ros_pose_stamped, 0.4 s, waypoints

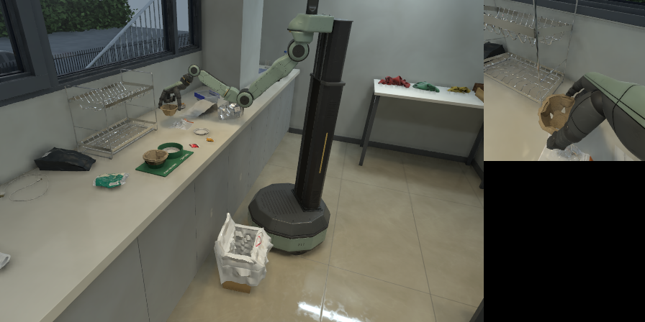R 804 -100 934, 15 40 -91, 94 -35 0, 70, tips 19 -4 149, 19 117 150, 8 53 83, -14 50 73. Base. Camera 712 1739 1534, -17 -87 -47, -98 17 4
pose: {position: {x: 0.8035, y: -0.1004, z: 0.9344}, orientation: {x: -0.803, y: -0.556, z: -0.178, w: 0.124}}
gripper: {position: 0.0700}
thumb: {thumb_x: 0.0194, thumb_y: -0.0041, thumb_z: 0.1488}
index: {index_x: 0.0193, index_y: 0.1169, index_z: 0.1501}
middle: {middle_x: 0.0083, middle_y: 0.0530, middle_z: 0.0829}
ring: {ring_x: -0.0137, ring_y: 0.0495, ring_z: 0.0734}
base: {forward: 0.0000, left: 0.0000, turn_left: 0.000}

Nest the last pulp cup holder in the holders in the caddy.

pose: {position: {x: 0.7068, y: -0.0021, z: 0.9845}, orientation: {x: -0.809, y: -0.552, z: -0.157, w: 0.129}}
gripper: {position: 0.0550}
thumb: {thumb_x: 0.0195, thumb_y: -0.0005, thumb_z: 0.1494}
index: {index_x: 0.0194, index_y: 0.1135, index_z: 0.1508}
middle: {middle_x: 0.0083, middle_y: 0.0531, middle_z: 0.0829}
ring: {ring_x: -0.0136, ring_y: 0.0495, ring_z: 0.0733}
base: {forward: 0.0001, left: 0.0000, turn_left: 0.000}
